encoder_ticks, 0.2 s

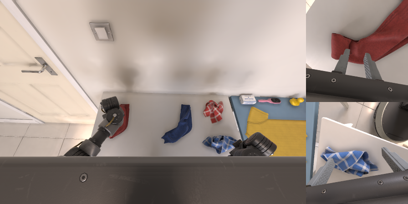R joints -15 -8 36 117 12 -101 -79, 236 -421 862, 0 0 -100, -51 86 0, 110. L joints 11 7 -32 83 54 -101 11, 421 232 819, -8 11 -99, 57 -81 -14, 34. Torso joints 929. Base. Head 0 60. Camera 117 0 1608, 50 0 -87, 0 -100 0
1880,1952,2461,3384,2182,902,1145,110,2170,2131,1682,2997,2668,902,2169,34,929,0,0,2048,2048,2730

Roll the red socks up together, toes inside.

1880,1952,2462,3384,2182,902,1144,110,2127,2128,1749,3052,2659,920,2107,37,929,0,0,2048,2048,2730
